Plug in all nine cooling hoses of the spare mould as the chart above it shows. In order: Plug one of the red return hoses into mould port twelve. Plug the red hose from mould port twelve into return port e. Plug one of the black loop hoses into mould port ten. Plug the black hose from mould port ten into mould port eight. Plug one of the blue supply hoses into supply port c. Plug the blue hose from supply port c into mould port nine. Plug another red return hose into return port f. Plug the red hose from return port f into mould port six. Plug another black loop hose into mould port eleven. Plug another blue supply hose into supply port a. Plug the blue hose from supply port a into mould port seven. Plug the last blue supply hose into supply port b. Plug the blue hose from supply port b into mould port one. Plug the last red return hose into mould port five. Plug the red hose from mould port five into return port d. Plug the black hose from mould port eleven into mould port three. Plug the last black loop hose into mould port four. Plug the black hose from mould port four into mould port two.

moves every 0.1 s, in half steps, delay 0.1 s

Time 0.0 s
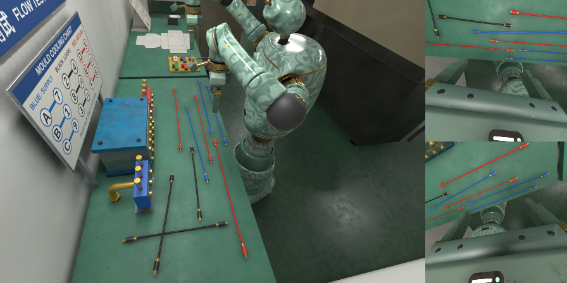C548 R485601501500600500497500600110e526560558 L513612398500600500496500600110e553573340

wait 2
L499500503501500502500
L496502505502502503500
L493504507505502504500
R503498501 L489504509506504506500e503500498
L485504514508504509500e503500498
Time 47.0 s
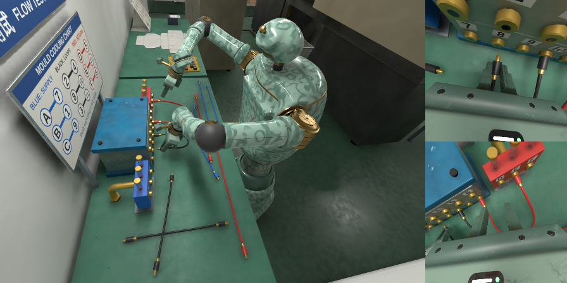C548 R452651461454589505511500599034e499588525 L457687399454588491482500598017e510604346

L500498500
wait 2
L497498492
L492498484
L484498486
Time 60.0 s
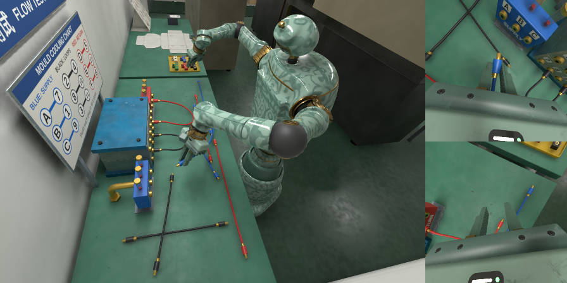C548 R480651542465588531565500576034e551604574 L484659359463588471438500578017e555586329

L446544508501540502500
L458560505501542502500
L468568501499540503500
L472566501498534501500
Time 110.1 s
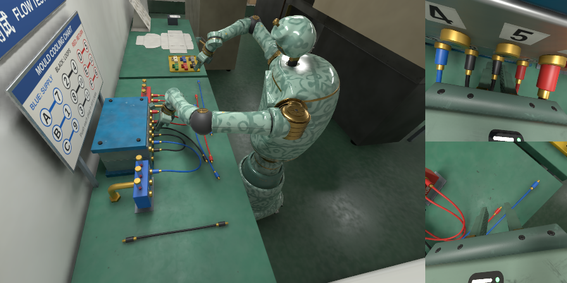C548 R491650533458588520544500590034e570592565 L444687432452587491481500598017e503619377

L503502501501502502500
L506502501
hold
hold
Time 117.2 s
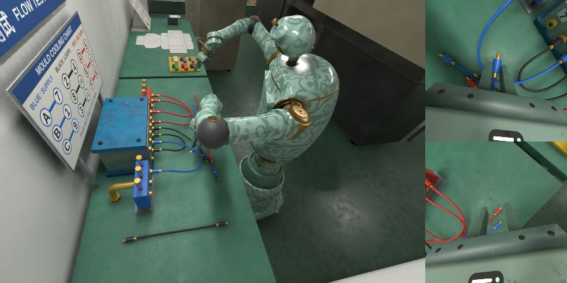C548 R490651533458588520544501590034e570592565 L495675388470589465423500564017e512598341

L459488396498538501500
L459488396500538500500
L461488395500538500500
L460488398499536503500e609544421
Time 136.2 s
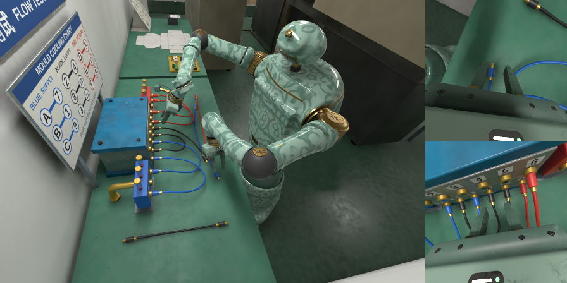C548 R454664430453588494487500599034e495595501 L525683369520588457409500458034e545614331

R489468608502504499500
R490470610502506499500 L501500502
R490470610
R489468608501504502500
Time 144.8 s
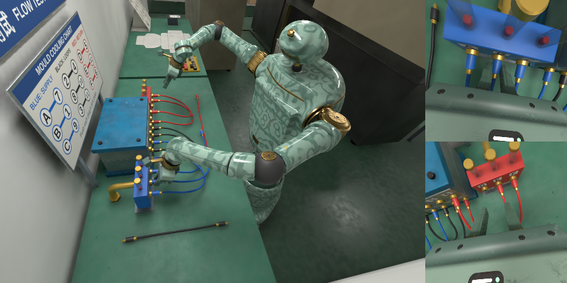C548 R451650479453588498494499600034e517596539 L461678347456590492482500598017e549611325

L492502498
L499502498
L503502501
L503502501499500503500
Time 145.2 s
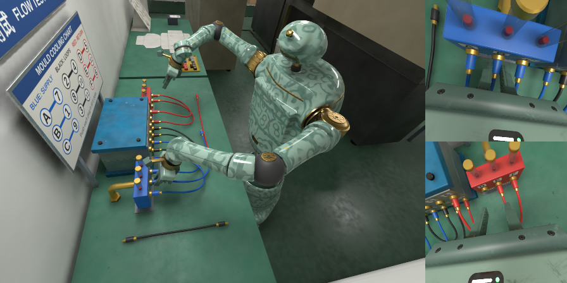C548 R450650479453588498494499600034e517596539 L461678347455589492482500598017e549611324

L503500501
hold
hold
R514506492500510500500 L503500501500500500514
R527516483500520500500 L500500500
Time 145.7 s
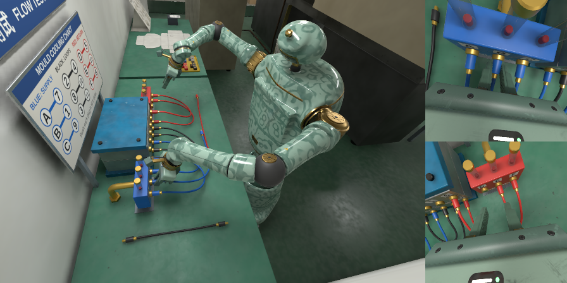C548 R450650479453588498494499600034e517596539 L461678347454588491482500598017e550611323

R540524473500528500500
R547530469500534500500
R550532467500536500500 L500498500
R552532466500538500500 L503492501
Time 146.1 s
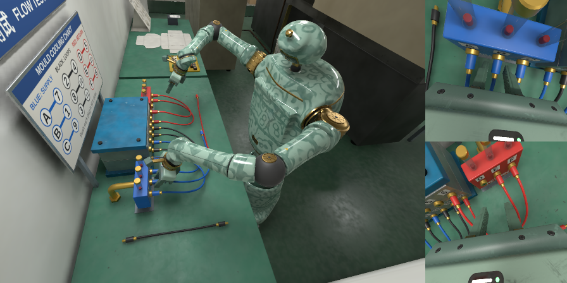C548 R457655474454588507513500599034e513595534 L461678347454588491482500598031e550611323

R552532466500538500500 L515474502
R552532466500538500500 L533454503500498500503
R553532465500538500500 L550444502500488500500
R553532465500538500500 L566446497500476500500
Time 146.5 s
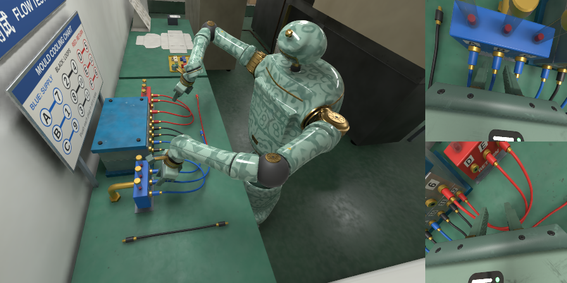C548 R467662467457588519539500592034e505593524 L464674348454588491481500598034e552607321

R552532466499536498500 L574460490499466498500
R552532466499538498500 L577472487501462497500
R552532466500538500500 L577476487501460497500
R552532466500538500500 L579478486499458498500
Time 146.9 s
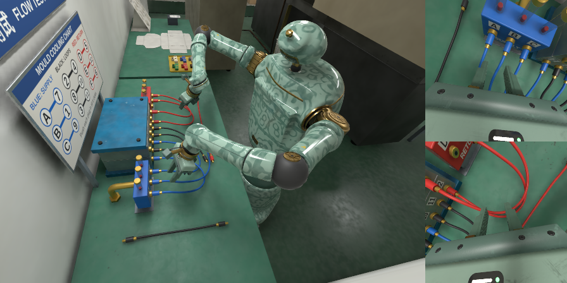C548 R478668459464588530563500578034e498595510 L478665347457588482461500592034e559599315

R552532466498538501500 L579478486499458498500
R552532466497538499500 L579478486500458500500
R552532466499536498500 L579478486499458498500
R552532466500536500500 L579478486499458498500e524482485
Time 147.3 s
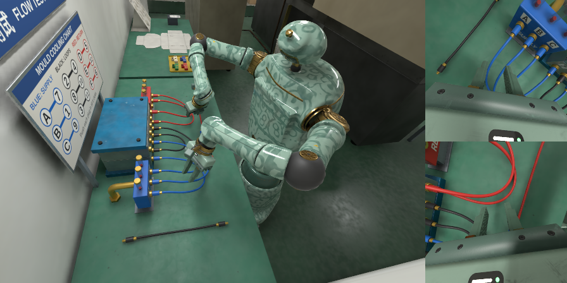C548 R488675452473588538582500557034e494600497 L494660344463588470436499577034e564593312

R552530466500536500500 L577476487499460498500
R550530467500536500500 L577478487501460497500
R543526471499532498500 L579478486501458497500
R534520479499524498500 L577478487499458498500
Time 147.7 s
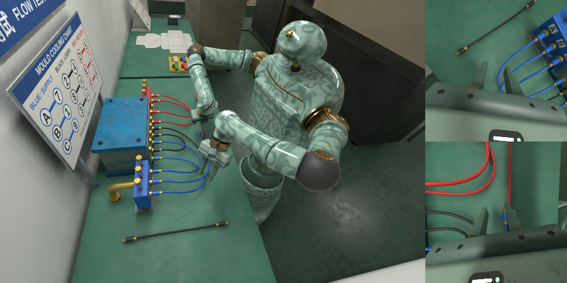C548 R499682445484588545594500533034e492609486 L510655341473588461417499556034e569589309

R519510488500514500500 L565480490499464498500
L552484493499472498500
L530492495499484498500
hold
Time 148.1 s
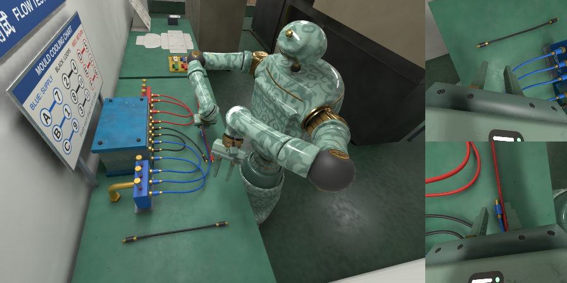C548 R503685442490588546598500522034e492613482 L523651339484588456406500533034e574585307

hold
hold
R498522497498500501494 L503498501
R497544495
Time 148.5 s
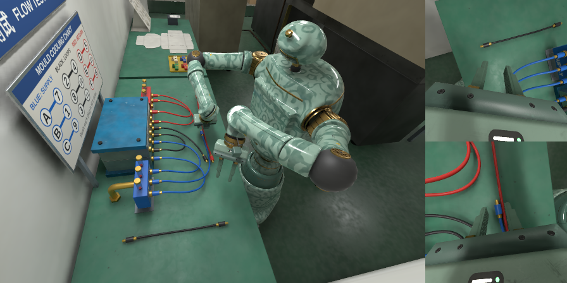C548 R503685442490588546598500522034e492613482 L525651339486588455405500531034e574585307

R497546495499502498500
R497536495
R495526496
R491520496
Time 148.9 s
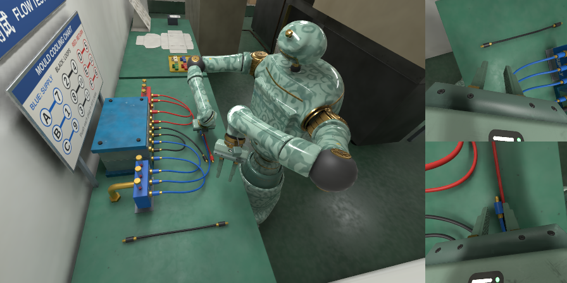C548 R502693440491588546598500521028e492619480 L525651339486588455405500531034e574585307

R489518497
R492516498
R497510499
hold
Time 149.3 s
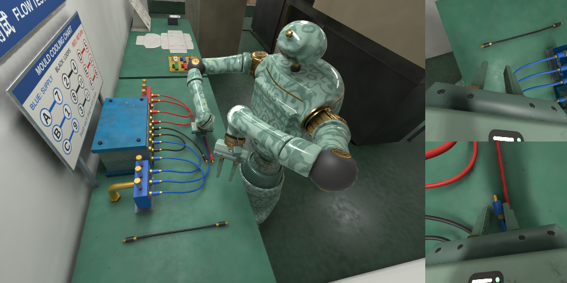C548 R501697440491588546598499521029e492621480 L525651339486588455405500531034e574585307

hold
R497506499499500503472
hold
hold
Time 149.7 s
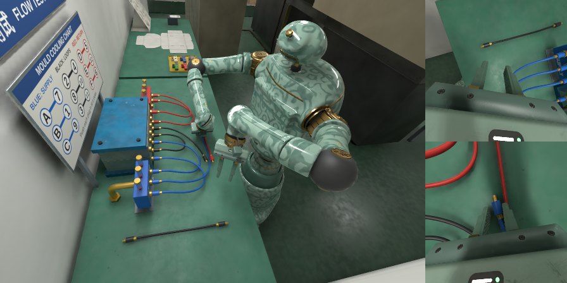C548 R501697440491588546598499521017e492621479 L525651339486588455405500531034e574585307

hold
hold
hold
R497486502497490502500
R497464502497478502500
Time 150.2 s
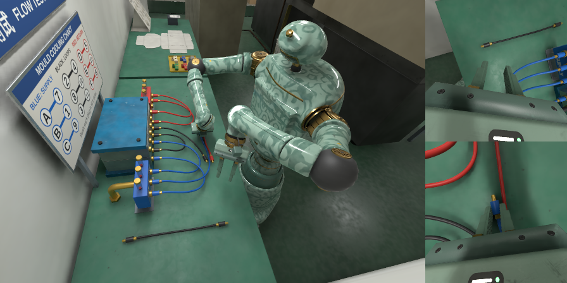C548 R501697440491588546598499521017e492621479 L525651339486588455405500531034e574585307

R500440504499470503500
R504424502503464501500e499442506
R499424494503462501500
R491432485502460499500
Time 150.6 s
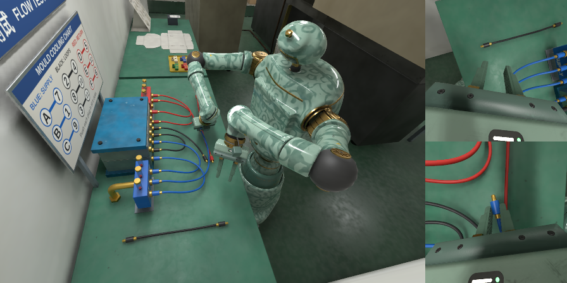C548 R500686440481589542592501540017e492612481 L525651339486588455405500531034e574585307

R481448469500460500500
R470458455500460500500
R463468445501462502500
R458474436501460502500
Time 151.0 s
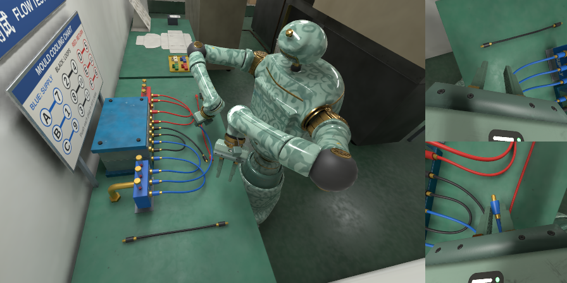C548 R496675434469588535576500565017e492601479 L525651339486588455405500531034e574585307

R457476435498460501500
R457474435498460501500
R457476435498460501500
R456476433498460501500
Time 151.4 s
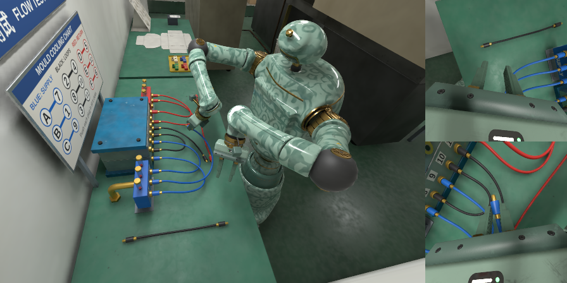C548 R487669421460588525554500584017e494596472 L525651339486588455405500531034e574585307

R456476433498458501500
R455474436498460501500e502502485
R457474435498460501500e502504485
R458478436498460501500
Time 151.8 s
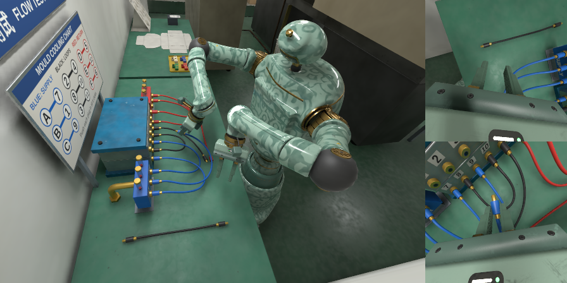C548 R478664407454588513528500596017e495594468 L525651339486588455405500531034e574585307

R458486436498460501500
R459498441498460501500
R461518449498462501500
R466530460498466501500
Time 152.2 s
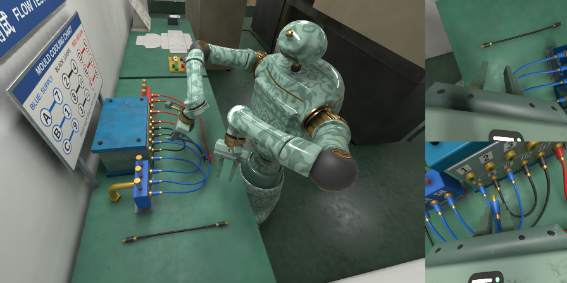C548 R469661394452588499499500600017e496595464 L525651339486588455405500531034e574585307

R467528473498478501500
R467514485498490501500
R480506494
hold
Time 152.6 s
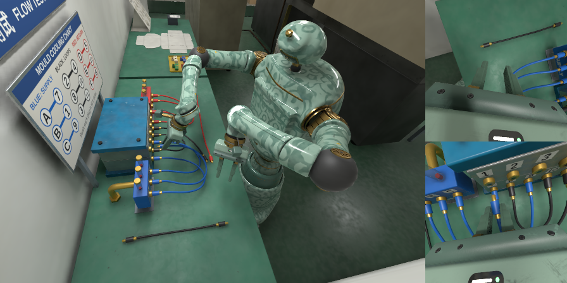C548 R461666387453588491482500598017e495601462 L525651339486588455405500531034e574585307

hold
hold
hold
hold
R492504495501500497500
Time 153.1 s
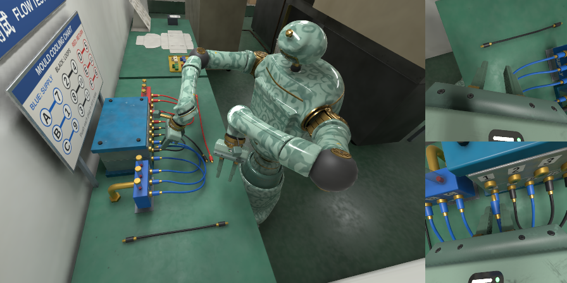C548 R460667387453588491482501598017e495601462 L525651339486588455405500531034e574585307

R484508493
R479508492501500497500
R477502493
R476498496
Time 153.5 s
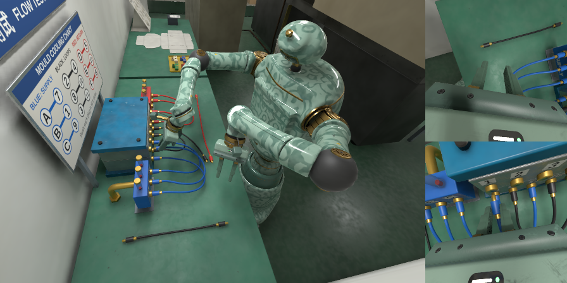C548 R457668386454588491482500598017e496603460 L525651339486588455405500531034e574585307

R476498496
R471500495
R471500495
R472498496
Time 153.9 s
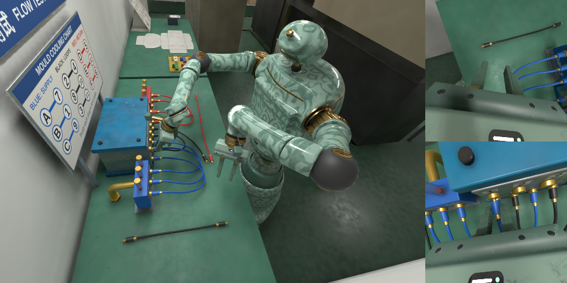C548 R454668385456589492482500598017e496604457 L525651339486588455405500531034e574585307

hold
hold
R486500500
R493500500
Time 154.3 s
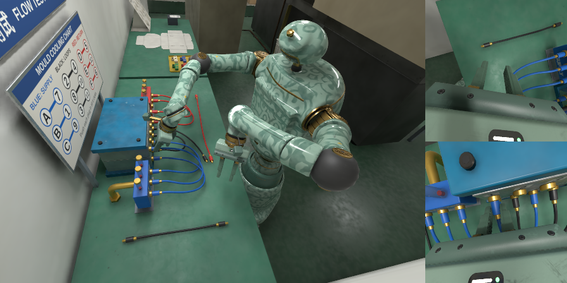C548 R453668385457590492482500598017e497605457 L525651339486588455405500531034e574585307

R498500501
R504500502
hold
hold
